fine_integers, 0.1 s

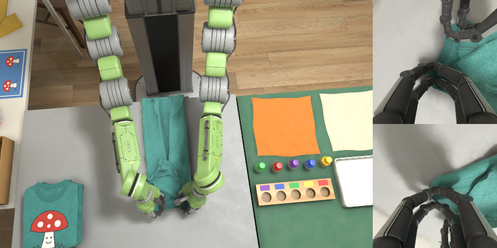R 659 -80 22, 24 19 -95, -88 46 -13, 0, tips 18 -1 146, 18 8 145, -18 4 147, -18 -5 147. L 659 30 24, 23 -31 -92, -92 -39 -10, 0, tips 19 2 146, 18 -7 148, -18 -4 147, -18 9 145. Base. Camera 725 21 1179, -32 3 -95, 10 99 0
65885,-8011,2154,-14896,24085,486,0,1786,-132,14648,1842,756,14477,-1842,353,14719,-1842,-544,14671,65922,2997,2355,24520,-16598,5583,0,1899,231,14643,1842,-651,14771,-1842,-383,14750,-1842,947,14547,0,0,0

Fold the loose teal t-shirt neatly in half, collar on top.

65678,-7986,1867,-14923,24155,570,0,1817,2902,12400,1842,-3244,11583,-1842,-4028,11128,-1842,3752,11280,65822,3005,1969,24499,-16604,5524,0,1879,-2861,12416,1842,3857,11170,-1842,4029,11089,-1842,-3227,11559,0,20,2
